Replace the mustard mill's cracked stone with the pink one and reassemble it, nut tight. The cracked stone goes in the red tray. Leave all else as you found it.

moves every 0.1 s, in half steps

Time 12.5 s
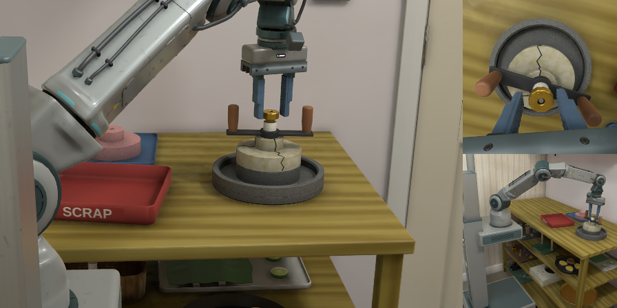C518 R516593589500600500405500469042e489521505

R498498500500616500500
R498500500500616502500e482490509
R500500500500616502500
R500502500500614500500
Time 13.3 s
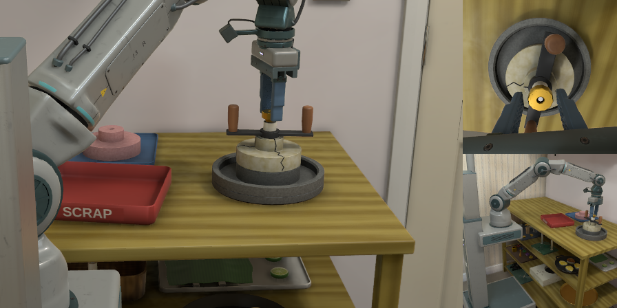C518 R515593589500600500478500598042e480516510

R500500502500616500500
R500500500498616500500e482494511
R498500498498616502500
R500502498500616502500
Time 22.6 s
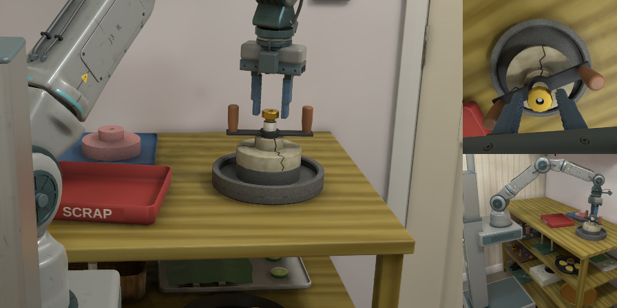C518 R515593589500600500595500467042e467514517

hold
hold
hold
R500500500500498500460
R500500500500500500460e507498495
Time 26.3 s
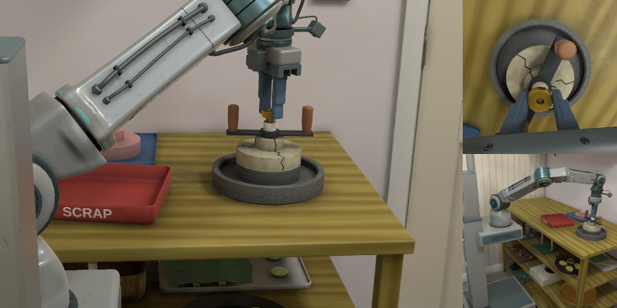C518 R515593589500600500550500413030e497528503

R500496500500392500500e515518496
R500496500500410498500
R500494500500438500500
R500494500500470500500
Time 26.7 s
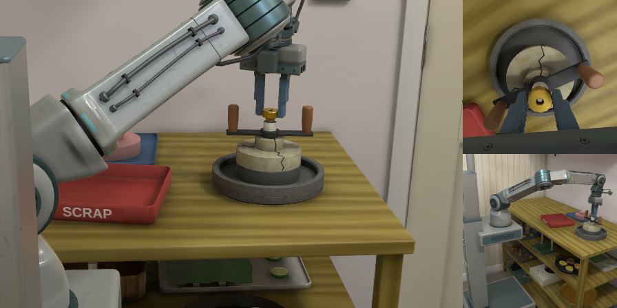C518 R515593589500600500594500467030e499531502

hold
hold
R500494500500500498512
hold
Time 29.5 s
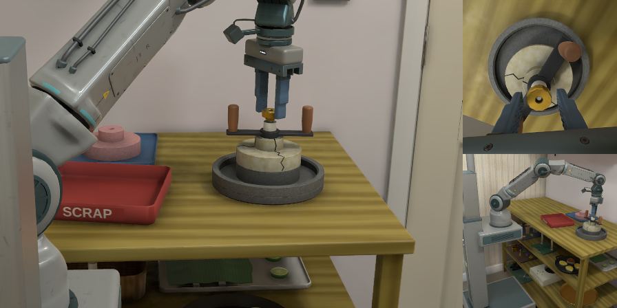C518 R515592589500600500449500586042e481517509

R500500500500616500500
R500500500500616502500e482494509
R500500500500616502500
R500500500500616502500
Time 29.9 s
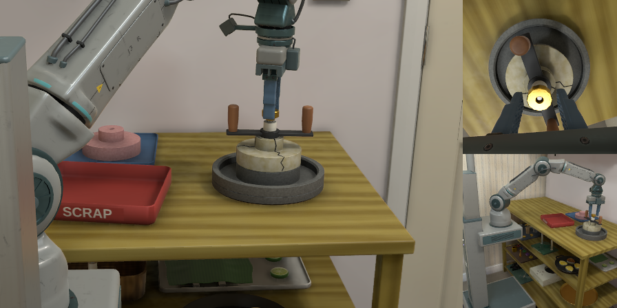C518 R516592589500600500530500595042e476515511

R498500500500614500500
R500500500498614500500e482498511
R500500500498616502500
R500500500500616502500
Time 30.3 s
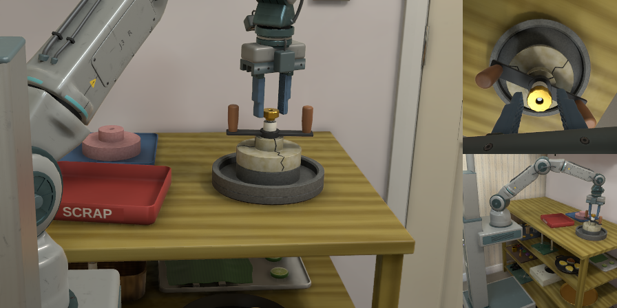C518 R515592589500600500591500542042e472514514

R500500500500612500500
R500500498500598500500
R500500500500578500500
R500500500500546500500
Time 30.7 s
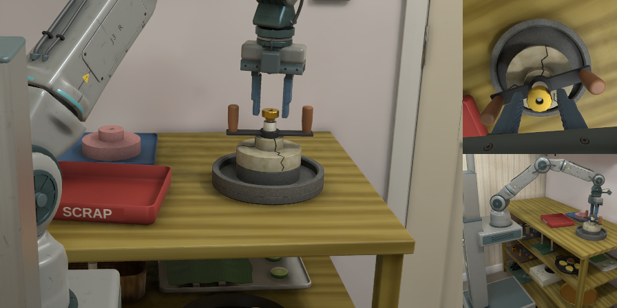C518 R516592589500600500598500479042e468514516

hold
hold
hold
R500500500500500500460
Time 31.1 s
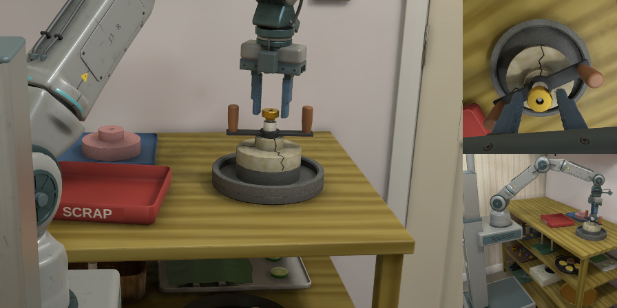C518 R515592589500600500594500466042e467514517

R500500500500500500460
R500500500500500500460
hold
R500500498500484500500
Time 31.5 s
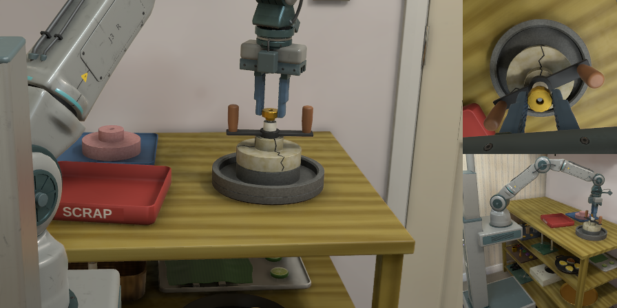C518 R515592589500600500594500467030e467514517

R500500500500456500500e515502492
R500500500500426500500
R500502500500402500500
R500502500500390498500
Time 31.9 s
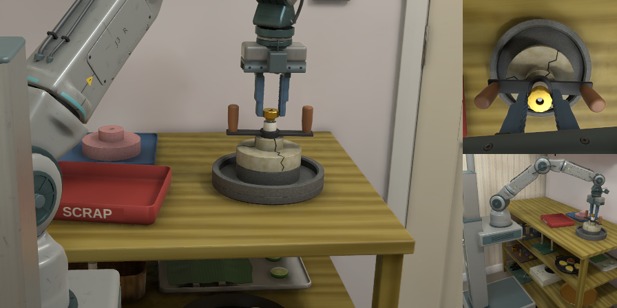C518 R515592589500600500599500513030e471514515

R500502500500386498500
R502500500500384498500e523502485
R502500500502384498500
R502500500502384498500
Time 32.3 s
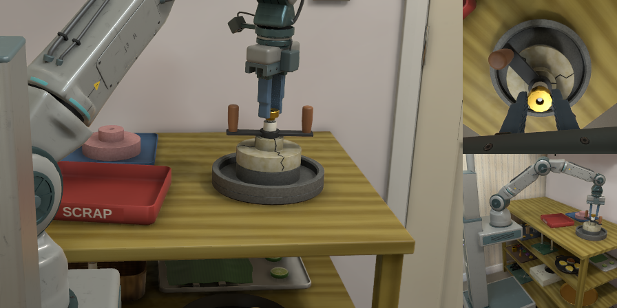C518 R515592589499600499549501587030e475515513

R502500500502384498500
R502500500502384498500e523504484
R502500500504384499500
R502500502504384499500
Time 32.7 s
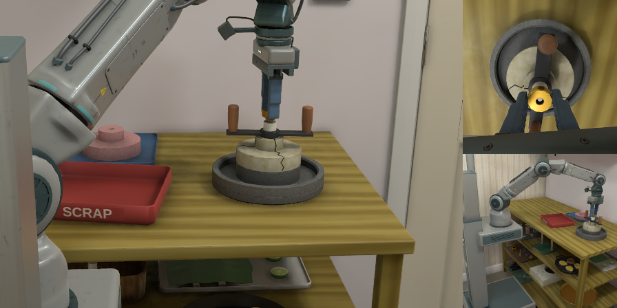C518 R515593589500600499468501595030e479516510

R502500502504384501500
R502500502504384501500
R502500502504384501500e525510484
R502500502504384501500
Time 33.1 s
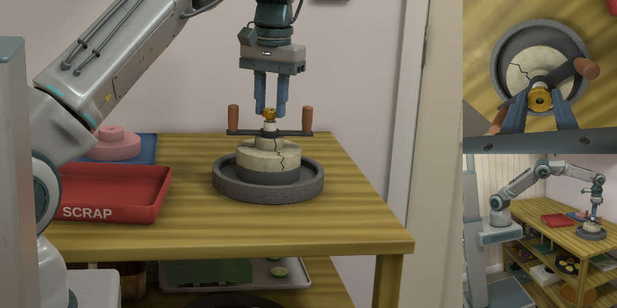C518 R515593589501600499408501539030e483518508

R502500502504384501500
R500500502502384500500
R500500502502384502500e526516488
R500498502502384502500
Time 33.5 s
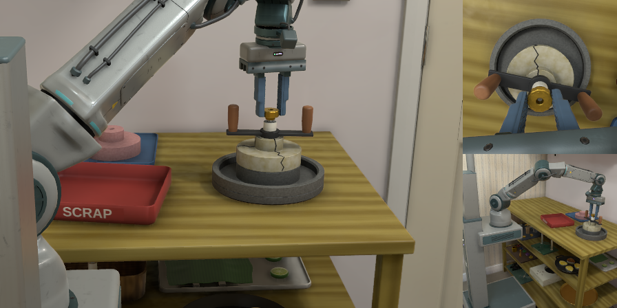C518 R515593589501600499409500458030e488520506

R500498502502384502500
R500498502502384500500
R500498502500384500500e524520492
R500498502500384500500
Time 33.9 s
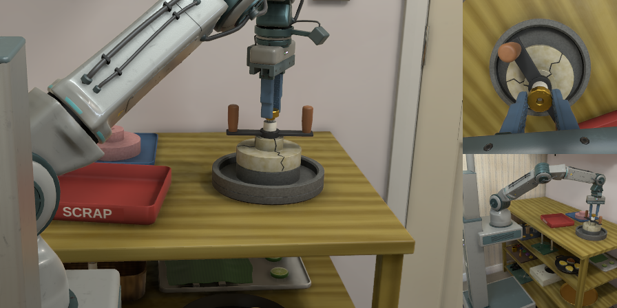C518 R515593589500600500470500405030e492524504

R500496502500384500500
R500496502500384500500
R500494502500384500500
R500492502500384500500e517520495
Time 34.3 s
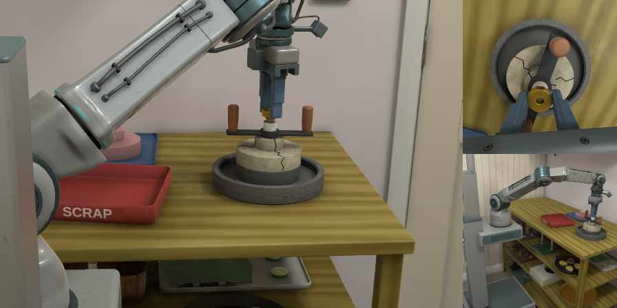C518 R515593589500600500550500414030e496527503

R500492502500384500500e517522495
R500490502500394500500e512518498
R500490502500410500500e507512497
R500490500500438500500e504508499
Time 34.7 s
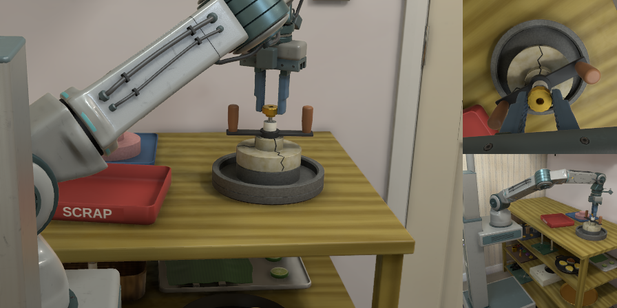C518 R515591590500600500592500462030e499531502

R500498500500470500500
hold
hold
hold
R498482500
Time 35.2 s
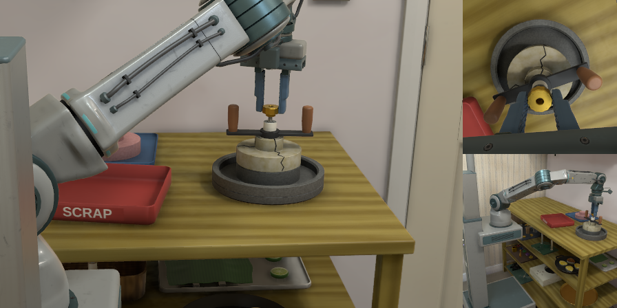C518 R515591590500600500597500474030e499531502

R498462498
R492444489500506500500
R482444477500512500500
R467472454500524500500
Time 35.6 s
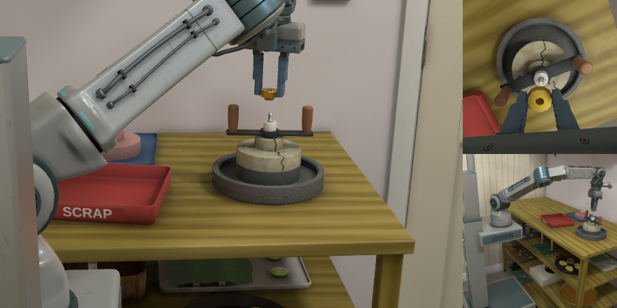C518 R514583588500600500596500471030e497526500

R454510434500532500500e506454428
R452542425500536500500e507458422
R451558427500538500500e503464432
R451568431498536500500
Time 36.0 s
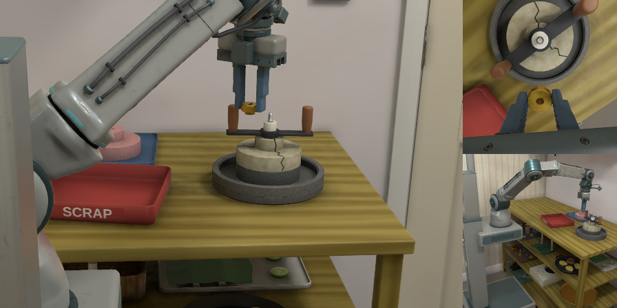C518 R504588573501600501585500447030e498517485

R453572431498534502500
R456576436500532502500
R461580441500530500500
R466588450500526500500
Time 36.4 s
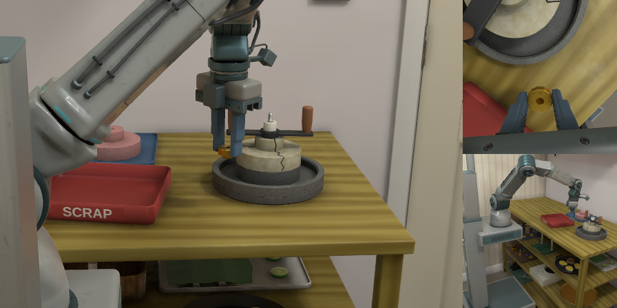C518 R494604560500600500570500429030e496512477

R472590461500522500500
R484580475500514500500e513518510
R492564487500506500500
R497544495
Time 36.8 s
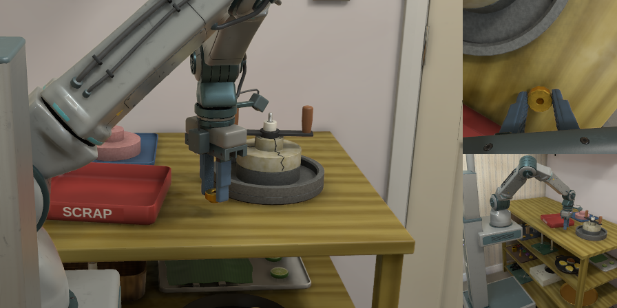C518 R490621554500600500562500422030e498515479

R498526500
R500510500
hold
hold
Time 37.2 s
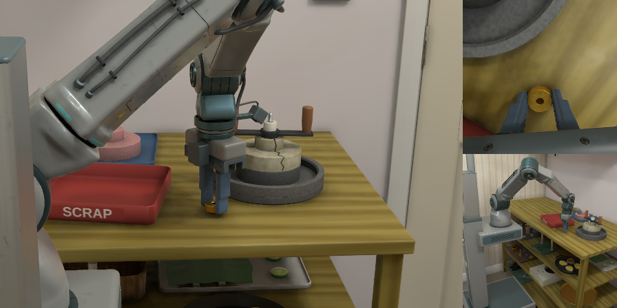C518 R490624553500600500562500422030e499516480

hold
R500500500500500500516
hold
hold
hold
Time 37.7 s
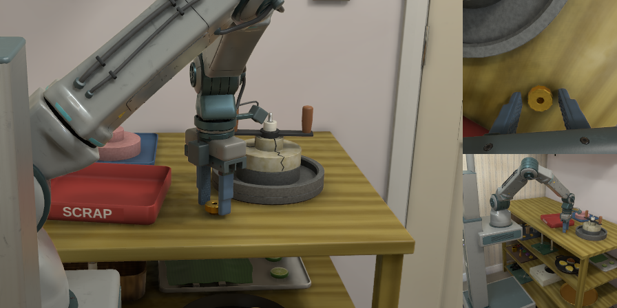C518 R490624553500600500562500422046e499516480

R500496500
R500482500
R500462500500500500510
R502432502500502500500
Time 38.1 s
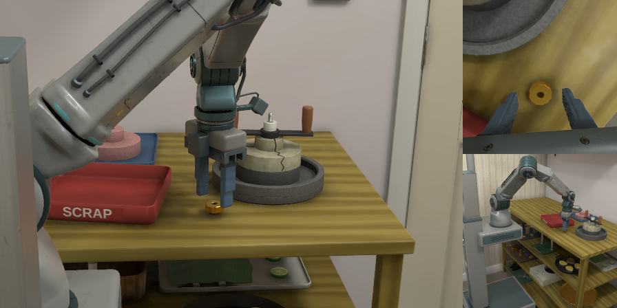C518 R490619554500600500562500422056e498514479

R505408507500504500500
R510398516500510500500e477470480
R518400525500514500500
R528408539500520500500
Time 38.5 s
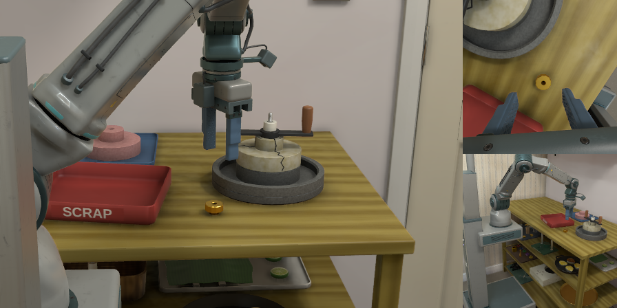C518 R493598558500600500556500417056e493508474

R536416553500526502500
R544428566500534502500
R553442574500538500500
R556456578500540500500
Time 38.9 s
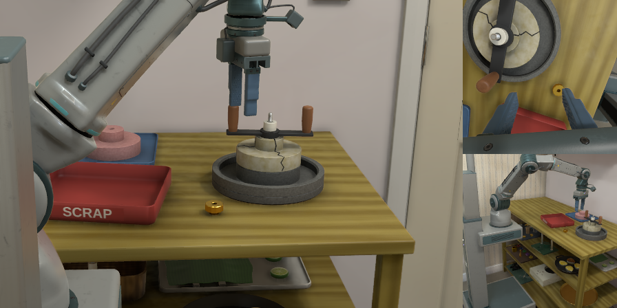C518 R503584571500600500533500406056e491509483

R558468580500542500500
R558486580500542500500
R553504574500538498500
R536522551500526498500
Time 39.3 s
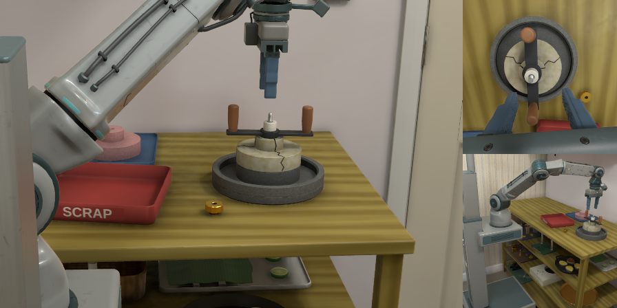C518 R514582587500600499506499400056e491519500

R518530523502512498500
R507520507
R502508500e508508499
R500502500500500500500
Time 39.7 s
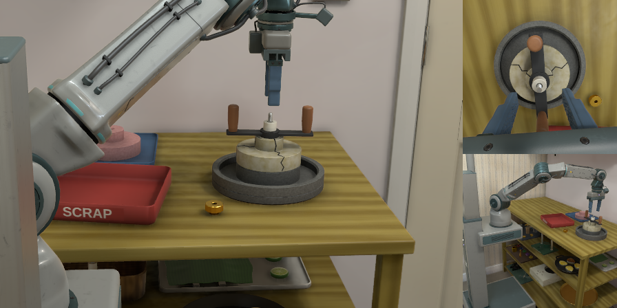C518 R516586589500600500503500400056e492523503

R500500498
hold
hold
hold
R500520502
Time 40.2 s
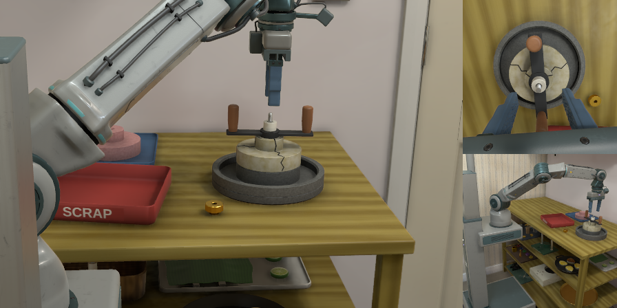C518 R516586589500600500503500400056e493523503

R500540502500502500500
R500562502
R500568502
R500554502
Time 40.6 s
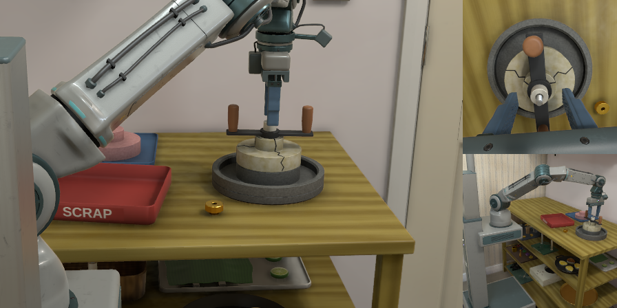C518 R516595589500600500502500400056e495526504

R500532502
R498514500
hold
hold
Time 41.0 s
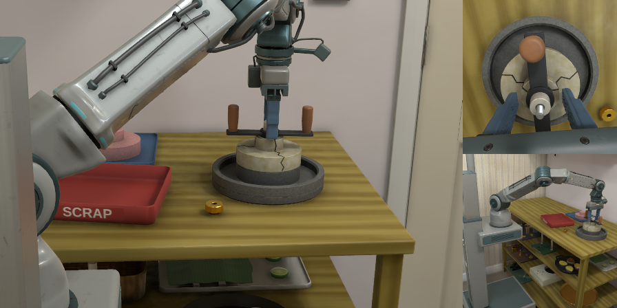C518 R515601589500600500502500400056e495527504

R500498500500500500460
R500498500500500500460
R500500500500500500460
R500500500500500500490
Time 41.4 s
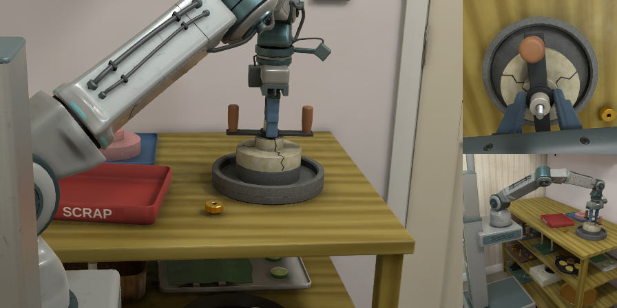C518 R515601589500600500502500400035e495527504

R500500500500500500490
R500500500500500500490
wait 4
R500480500
R500460500
R498434500
R499424496
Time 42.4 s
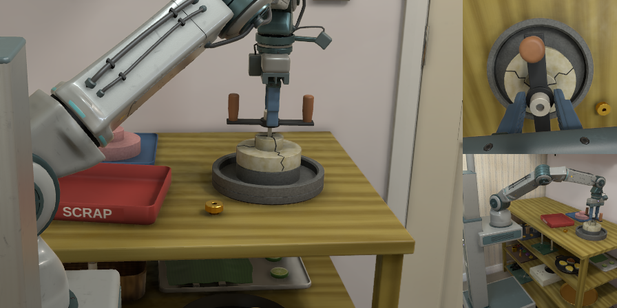C518 R516594589500600500502500400035e494525504

R505436485
R511462467e505480468
R520494440
R527518419
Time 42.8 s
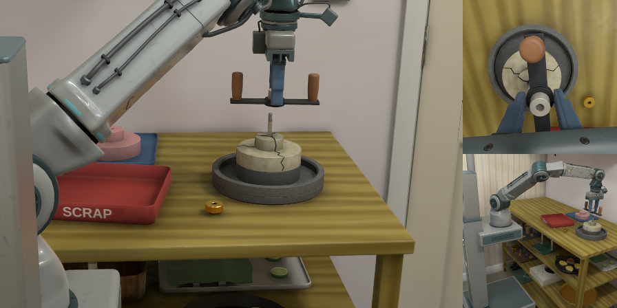C518 R518585583500600500502500400035e494520497

R529536408
R529544408
R529552411
R528558415e519494434
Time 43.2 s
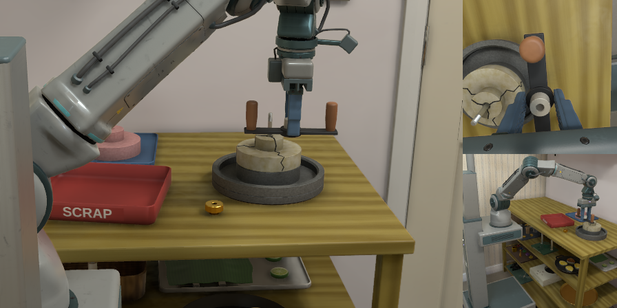C518 R524594564500600500502500400035e497515481

R527568423e521504445
R523578433e521512457
R517588446e523520473
R512590462e525526486
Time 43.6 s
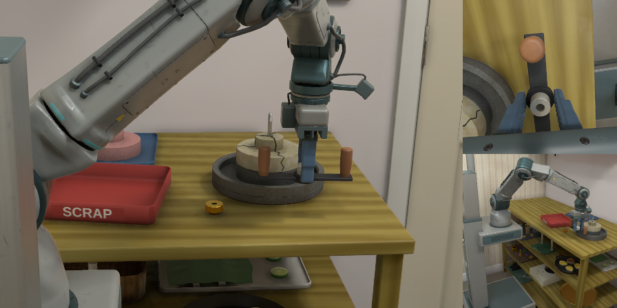C518 R528610549500600500502500400035e502517472

R508578479e523528498
R506558491e517524505
R500538498e511516506
R500522500e505510505
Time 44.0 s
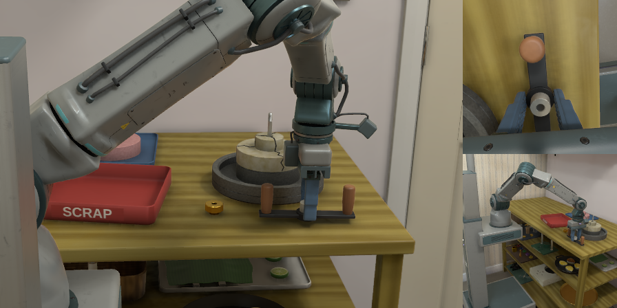C518 R530623546499600500502500400035e506522472

R500510500e502504502
R500502500
hold
hold
R500502500500500498521
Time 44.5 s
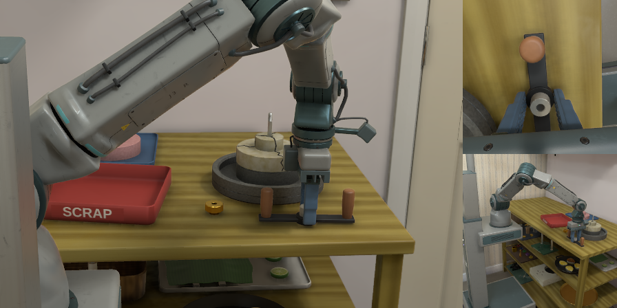C518 R529625546500600500502500400035e506522473

hold
hold
hold
R498482500
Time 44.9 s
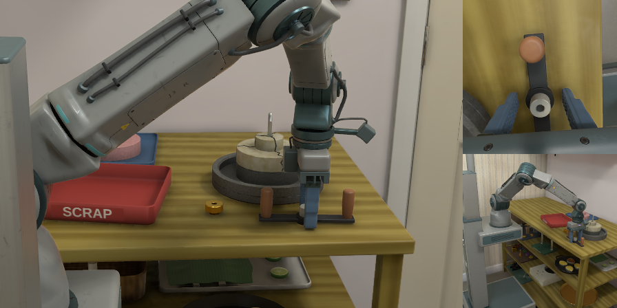C518 R529625546500600500502500400056e506522473

R498454500
R497426508500500500518
R492412521
R487410540e480478513
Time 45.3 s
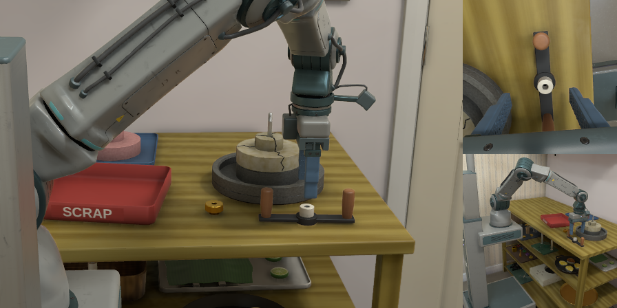C518 R529612548500600501502500400074e501517472

R481418554
R477426565
R474430573
R473434577
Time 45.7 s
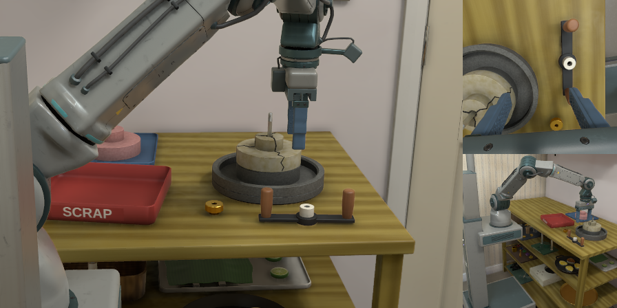C518 R525596561500600500502500400074e498514479

R473438579
R473444581
R472450585
R473470581e488532571
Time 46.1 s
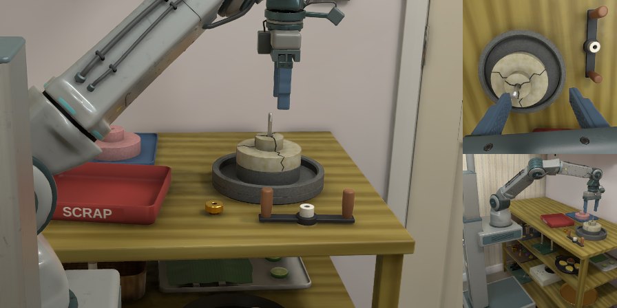C518 R518583580500600500502500400074e493517493

R476502569e494538564
R486526548e497532544
R494534525
R499528508
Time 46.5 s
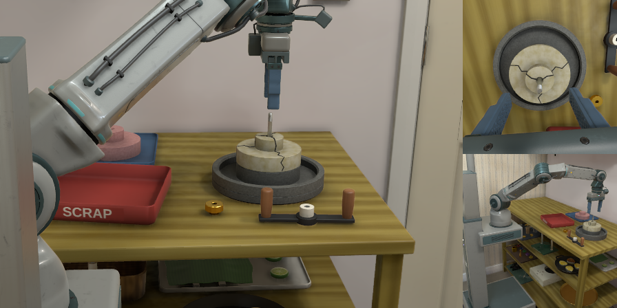C518 R515588589501600500502500400074e493523503

R500514502
hold
hold
R500500498500500502500
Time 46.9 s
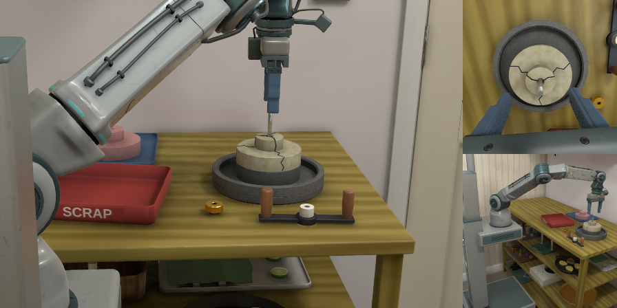C518 R515589589501600500502500400074e493524504

hold
hold
R500514500
R500530500
